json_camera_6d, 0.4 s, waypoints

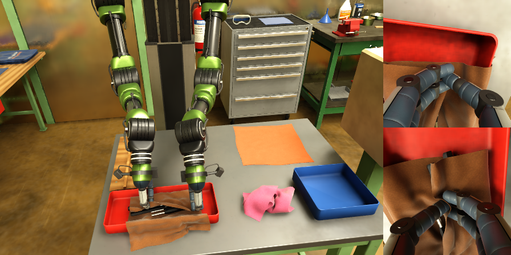R -140 239 886, 5 89 45, -2 -45 89, 0, tips 0 -4 146, 12 3 147, -12 3 147. L 18 243 874, 6 89 44, 12 44 -89, 0, tips 0 2 144, 12 0 146, -12 0 147. Base. Camera 1560, -4 -84 -54
{"right": {"position": [-0.140, 0.239, 0.886], "rotation": [-0.999, 0.050, 0.009, -0.015, -0.454, 0.891], "gripper": 0.000, "thumb": [0.000, -0.004, 0.146], "index": [0.012, 0.003, 0.147], "middle": [-0.012, 0.003, 0.147]}, "left": {"position": [0.018, 0.243, 0.874], "rotation": [0.991, -0.106, 0.087, 0.125, 0.435, -0.892], "gripper": 0.000, "thumb": [0.000, 0.002, 0.144], "index": [0.012, 0.000, 0.146], "middle": [-0.012, 0.000, 0.147]}, "base": [0.000, 0.000, 0.000]}

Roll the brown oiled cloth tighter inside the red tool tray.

{"right": {"position": [-0.139, 0.239, 0.880], "rotation": [-0.998, 0.056, 0.011, -0.013, -0.409, 0.912], "gripper": 0.003, "thumb": [0.000, -0.012, 0.145], "index": [0.012, 0.011, 0.146], "middle": [-0.012, 0.012, 0.147]}, "left": {"position": [0.017, 0.243, 0.869], "rotation": [0.991, -0.106, 0.087, 0.123, 0.401, -0.908], "gripper": 0.001, "thumb": [0.000, 0.011, 0.146], "index": [0.012, -0.011, 0.147], "middle": [-0.012, -0.010, 0.147]}, "base": [0.000, 0.000, 0.000]}
